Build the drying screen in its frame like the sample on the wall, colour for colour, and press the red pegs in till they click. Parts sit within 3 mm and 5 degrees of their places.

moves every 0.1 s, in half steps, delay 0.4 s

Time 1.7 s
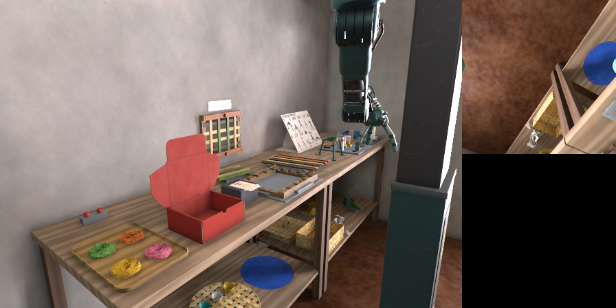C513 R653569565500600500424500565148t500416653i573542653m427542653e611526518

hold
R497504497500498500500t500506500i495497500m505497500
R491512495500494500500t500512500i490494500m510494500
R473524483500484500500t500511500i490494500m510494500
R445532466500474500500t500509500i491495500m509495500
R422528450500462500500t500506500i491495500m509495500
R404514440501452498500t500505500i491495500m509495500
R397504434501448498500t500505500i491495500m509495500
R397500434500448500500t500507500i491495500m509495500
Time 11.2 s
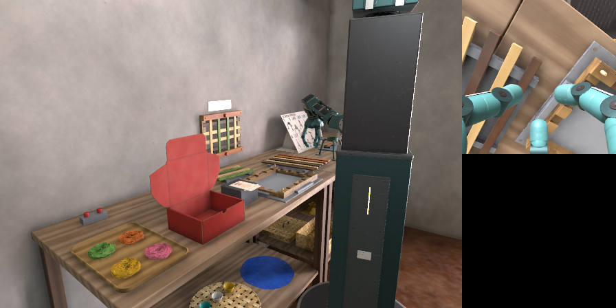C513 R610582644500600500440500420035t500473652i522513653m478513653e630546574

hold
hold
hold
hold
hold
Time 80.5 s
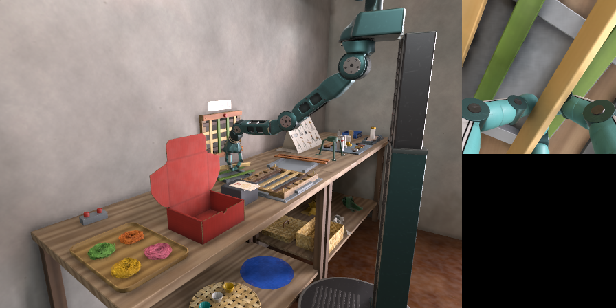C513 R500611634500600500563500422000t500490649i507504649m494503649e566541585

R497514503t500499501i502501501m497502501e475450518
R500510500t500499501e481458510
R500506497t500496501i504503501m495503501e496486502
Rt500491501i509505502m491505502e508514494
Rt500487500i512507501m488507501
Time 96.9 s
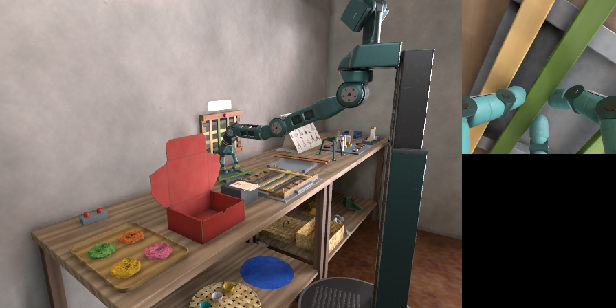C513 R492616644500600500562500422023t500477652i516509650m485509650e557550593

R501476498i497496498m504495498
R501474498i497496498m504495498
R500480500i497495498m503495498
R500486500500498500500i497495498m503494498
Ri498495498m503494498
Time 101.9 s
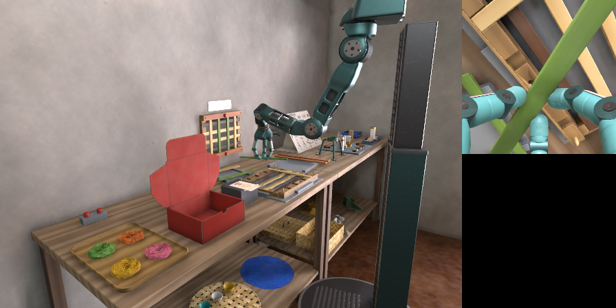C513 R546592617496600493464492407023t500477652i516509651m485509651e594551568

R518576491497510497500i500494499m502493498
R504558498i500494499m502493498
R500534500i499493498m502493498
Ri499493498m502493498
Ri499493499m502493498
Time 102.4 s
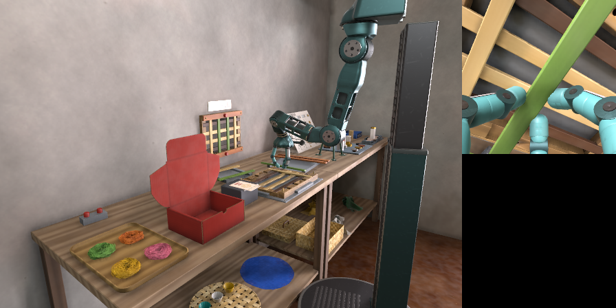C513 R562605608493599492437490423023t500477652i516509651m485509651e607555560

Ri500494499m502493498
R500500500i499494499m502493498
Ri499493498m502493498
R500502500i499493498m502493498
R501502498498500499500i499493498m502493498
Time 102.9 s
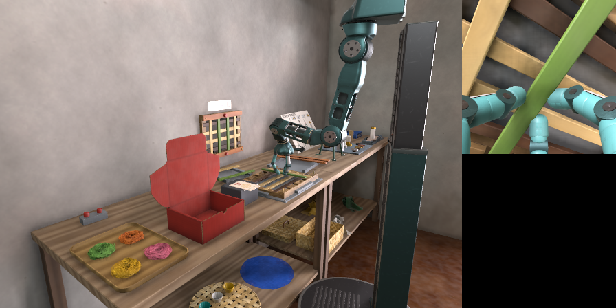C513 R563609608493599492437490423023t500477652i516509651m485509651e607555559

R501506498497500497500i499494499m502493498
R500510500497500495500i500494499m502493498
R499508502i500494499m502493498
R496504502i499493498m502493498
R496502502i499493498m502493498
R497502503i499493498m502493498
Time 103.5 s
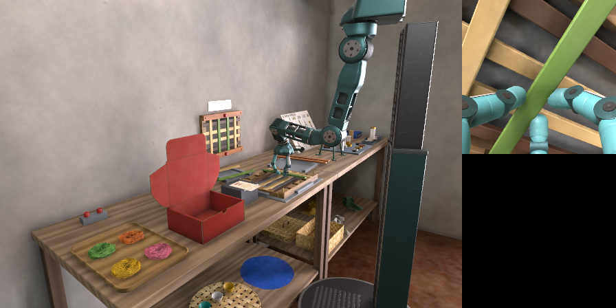C513 R563611608495599490436489423023t500477652i516509651m485509651e606555560

R499504502500500503500i499494499m502493498
R500506500502500504500i500494499m502493498
R501506498505500504500i499494499m502493498
R501504498i499493498m502493498
R500502500502500501500i499493498m502493498
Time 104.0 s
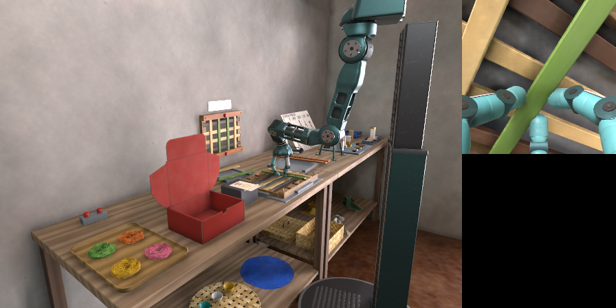C513 R562612609496599490436490423022t500477652i516509651m485509651e606555561

Ri499493498m502493498
Ri499494499m502493498
Ri499494499m502493498
Rt500509497i499496499m502495499
Rt500503499i500498500m500498500
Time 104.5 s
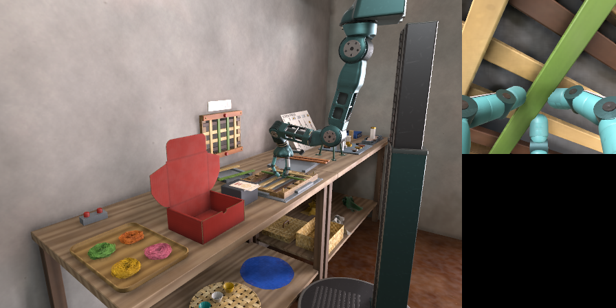C513 R562613609493599492437490423022t500477652i516509651m485509651e607555560

Rt500499500i500500499m499500500
Ri501501500m499501500
Rt500499500i502501500m498501500
hold
Rt500500499
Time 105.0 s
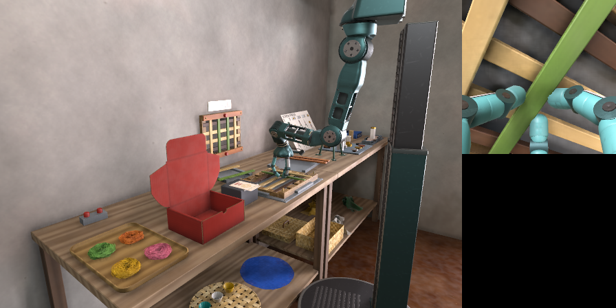C513 R562613609494599492437490423024t500476653i516509651m484509652e607555559

Rt500500499
hold
hold
Ri502501500m498501500
Ri503502500m497502500
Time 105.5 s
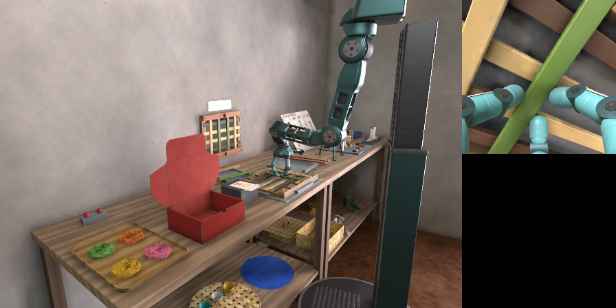C513 R562613609494599492437490423028t500474652i518510651m482510652e607555560

R500498500i503502501m496502501
R500490500t500500501
R500480500
R494466501500496500500
R486456504500490500500i501500500
R464464512503476500500
R441482519504460498500
R423494525503446497500
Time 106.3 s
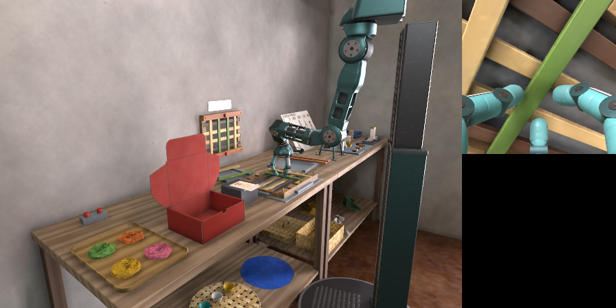C513 R562611609493599492437490423033t500474653i521512652m479512652e607555560

R409498529504436498500
R405500531506434499500
R404500530504432501500
R405500531504432501500
R405500531506432502500
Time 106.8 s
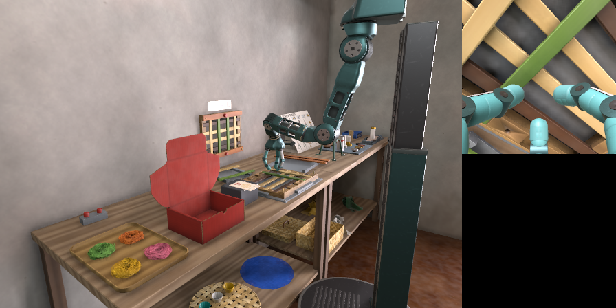C513 R548604613498600493466492406034t500474653i522513652m479512652e596552565

R405500531507434504500
R409500529505436504500
R424500523505446504500
R445498520503460505500
R467502512502476504500
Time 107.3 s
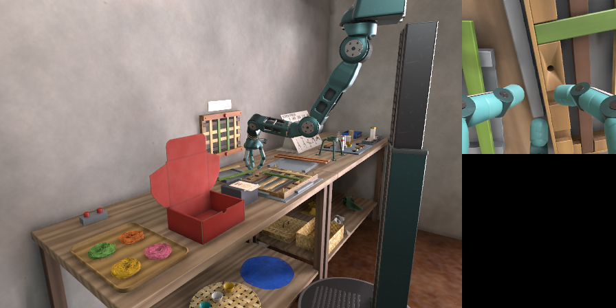C513 R522604621502600497528497404034t500474653i522513652m479512652e581544573

R488506506
R497508500499498502500
R500508500
hold
hold
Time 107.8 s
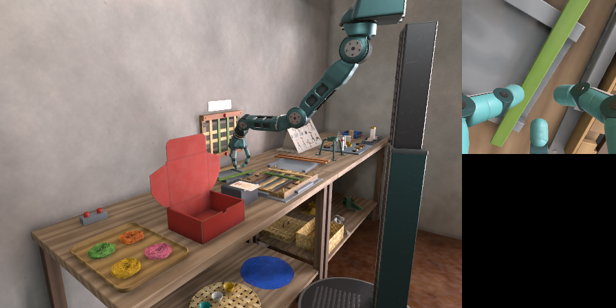C513 R507604626500600500561500421034t500474653i522513652m479512652e574537578

hold
R501510498
R501520498
R500530500
R499532502
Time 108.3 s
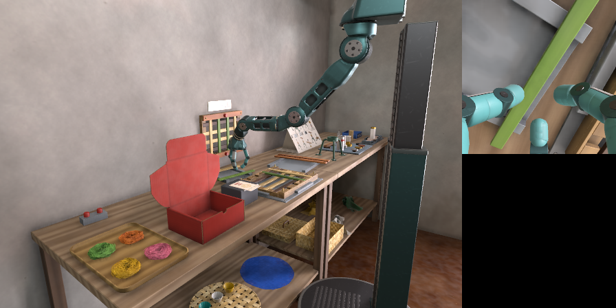C513 R507605626500600500562500422034t500474653i522513652m479512652e573537578

R499530502
R500526500
R500520500
R500514500
hold
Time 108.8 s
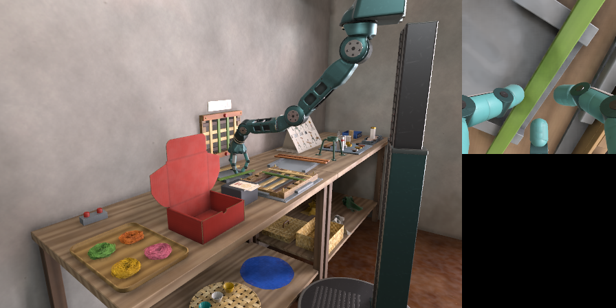C513 R507611626500600500562500422034t500474653i522513652m479512652e572535579

hold
hold
Rt500506500i496498500m505497500
Rt500511500i491495500m509495500
Rt500504499i496498499m504498499
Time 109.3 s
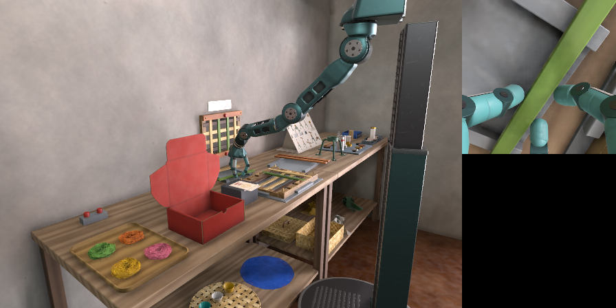C513 R507616626500600500562500422034t500474653i522513652m479512652e570533581

Rt500505497i494496497m507496496
Rt500508494i491495494m510494493
Rt500510495i493496496m508495495
Rt500512495i493495497m507496497
Rt500511496i495496498m505496498
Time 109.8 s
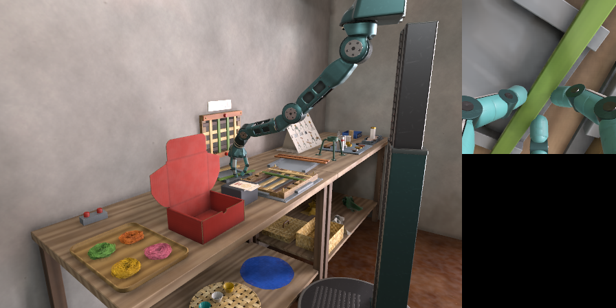C513 R507616626500600500562500422026t500477653i518510652m482510652e570533580

R500496500i495496498m505496498
R500490500i496496498m505496498
R500484500i496496498m504495498
R500476500t500512496i496495498m504495498
R500474500i496495498m504495498
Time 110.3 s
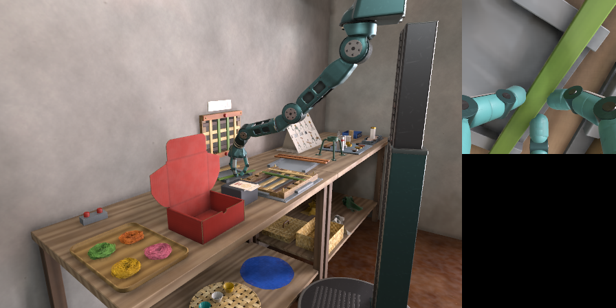C513 R507616626500600500562500422022t500477653i515509650m485509650e570533580

R500478500i496495498m504494498
R501486498i497494498m504494498
Rt500512495i497494498m504494498
R500500500501500498500i497494498m503494498
Ri497494498m503493497
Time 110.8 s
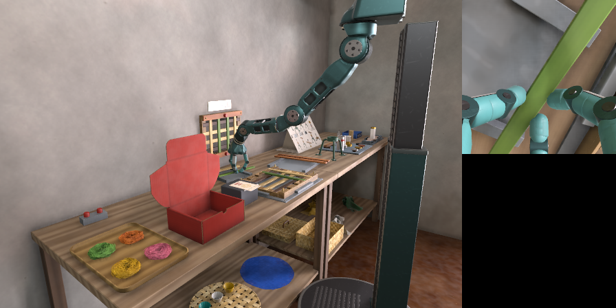C513 R507610626500600500562500422022t500477653i515509651m485509651e572536579

Ri497494498m503493497
R500494500i497494498m503493498
R500482500i498493498m502493498e503484500
R500468500i498493498m502493498e502466501
R500462500i498493498m502493498e500456500
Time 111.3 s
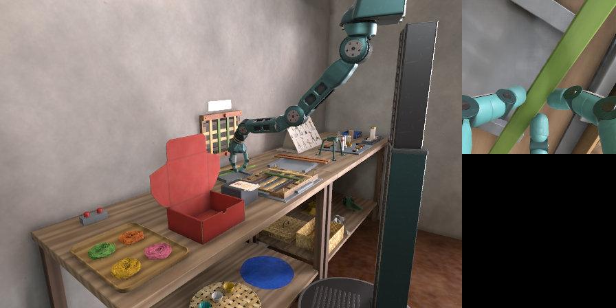C513 R507609626500600500562500422022t500477653i515509651m485509651e572536579

R500470500i498493498m502493498e500466500
R500486500i499493498m502493498e500484500
Ri499493498m502493498e503498500
Ri499493498m502493498
Ri499493498m502493498
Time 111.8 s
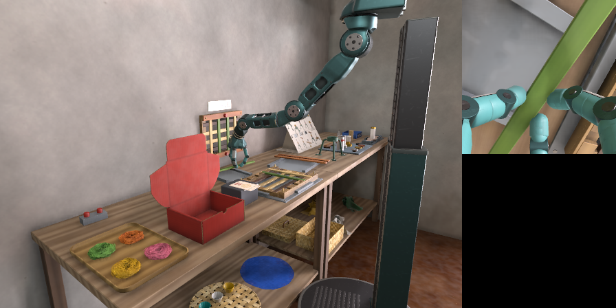C513 R507602626500600501562500422022t500477653i515509651m485509651e572528579

Ri499493498m502493498
Ri499493499m502493498
R505500497500502500500t500513495i499493499m502493498
R512500492499508502500i499493499m502493498
R525500479497522500500i498493498m502493498
R542500467497538497500i498493498m502493498
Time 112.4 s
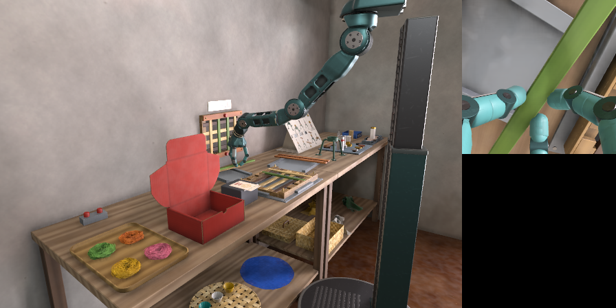C513 R507602626500600500562500422022t500477653i515509651m485509651e572528579

R557498456497552497500i498493498m502493498
R564498449497560497500i498493498m502493498
R570500446494564498500i498493498m502493498
R571502444494566498500i498493498m502493498
R571502444494566498500i498493498m502493498
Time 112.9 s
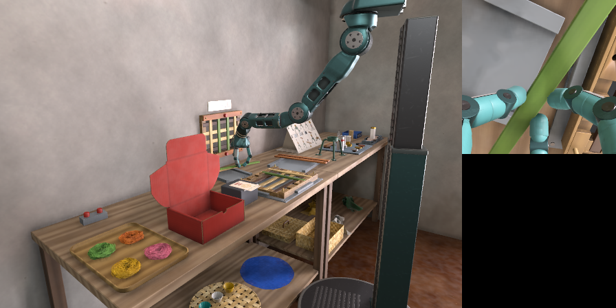C513 R512602622500600499549499413022t500477653i516509651m485509651e577533575

R570500446493564499500i498493498m502493498
R570500446494564501500t500513494i498493498m502493498
R570502446494564501500i498493498m502493498
R563504451494556501500i498493498m502493498
R551508459494546501500i498493498m502493498
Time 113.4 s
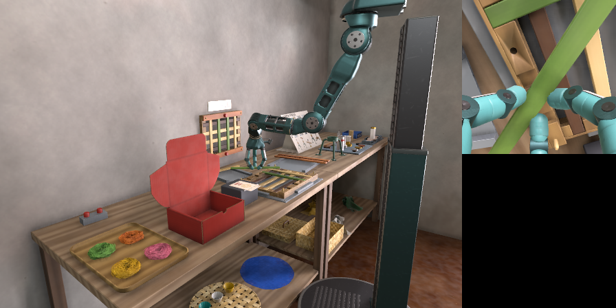C513 R532602607498600494486494401022t500477653i516509651m485509651e592543563

R533524472496530499500i498493498m502493498
R516538487498516499500i498493498m502493498
R505536497498506499500i498493498m502493498
R501524498i498493498m502493498
R500510500i498493498m502493498
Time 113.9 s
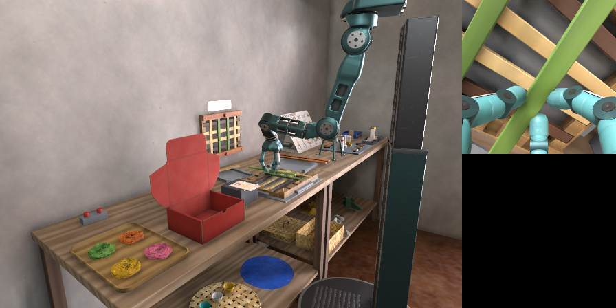C513 R548603594493599493440490420022t500477653i516509651m485509651e602547557

R500502500i498493498m502493498
Ri498493498m502493498
Ri498493498m502493498
Ri498493498m502493498
R501502498498500499500i498493498m502493498
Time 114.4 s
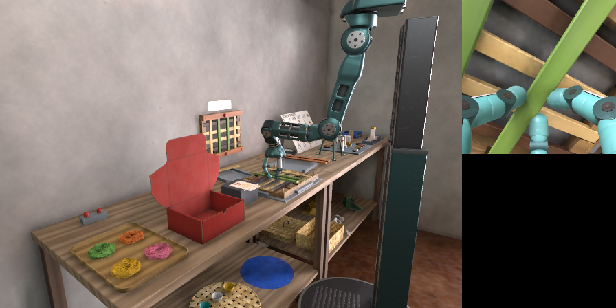C513 R550610593493599492437489423022t500477653i516509651m485509651e603547557

R500504497i498493498m502493498
R500506497497500497500i498493498m502493498
R500506500498500496500i498493498m502493498
R499506502i498493498m502493498
R497506503498500499500i498493498m502493498
R496504502i498493498m502493498
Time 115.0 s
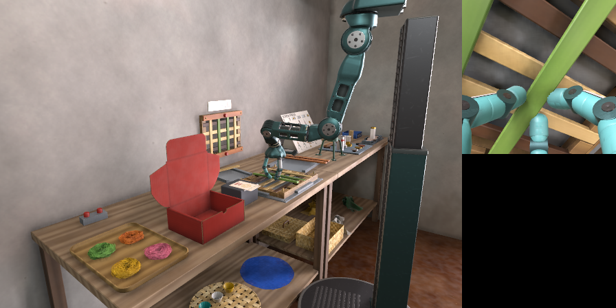C513 R550610593494599491437489423022t500477653i516509651m485509651e602547557

R497502503i498493498m502493498
R499504502502500501500i498493498m502493498
R500506500503500503500i498493498m502493498
R501506498503500505500i498493498m502493498
R501504498503500505500i498493498m502493498
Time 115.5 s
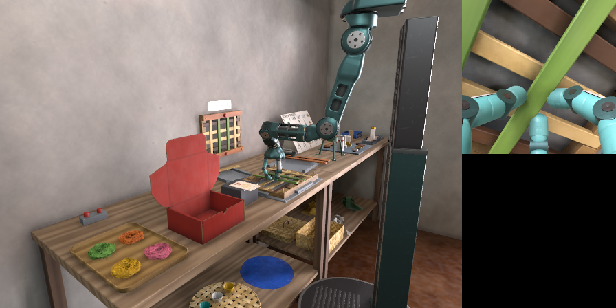C513 R549612593496599490437489423022t500477653i516509651m485509651e600547558

Ri498493498m502493498
Ri498493498m502493498
Ri498493498m502493498
Ri498493498m502493498
R500502500t500510496i498495498m501495498
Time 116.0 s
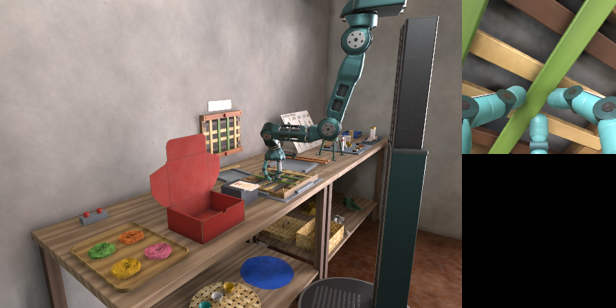C513 R549613593493599492437489423022t500477653i516509651m485509651e602547557

Rt500503499i499498500m500498500
R500500500t500499500i501500500m499500500
Rt500499500i501501500m499501500
Rt500499500i502501500m498501500
Rt500498500i503502500m497501500
Rt500498499
Ri502501500
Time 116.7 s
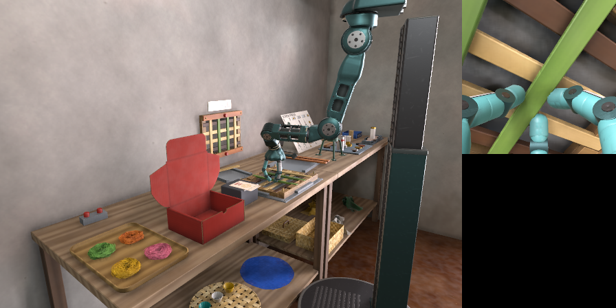C513 R549613593492599492437489423025t500475653i516509651m484509651e602547557

Rt500501499i502501500m497502500
Ri502501501m497502501
Ri502501501
Ri502501501
R500498500
R500490500
